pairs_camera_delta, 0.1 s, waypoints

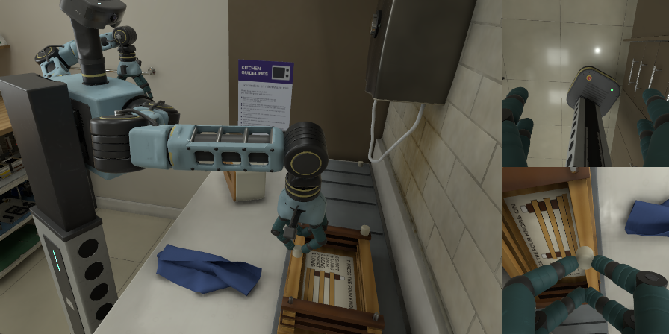R 97 141 652, 6 76 64, -94 -18 30, 11, tips 18 -14 129, 19 14 130, -19 4 127, -19 -5 127. L -464 -280 1305, -2 90 44, 99 10 -14, 112, tips 19 66 131, 19 -66 131, -19 -66 131, -19 66 131. Base. Camera 563, 2 -89 -45

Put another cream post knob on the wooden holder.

R: position x=+0 y=+1 z=-1 grip=-11 thumb thumb_x=+0 thumb_y=+26 thumb_z=-14 index index_x=+0 index_y=-41 index_z=-31 middle middle_x=+0 middle_y=-31 middle_z=-25 ring ring_x=+0 ring_y=+32 ring_z=-25 | L: position x=+0 y=+0 z=-1 rotation rx=+0.0 ry=+0.0 rz=+0.0 | base forward=-71 left=-36 turn_left=+0.2
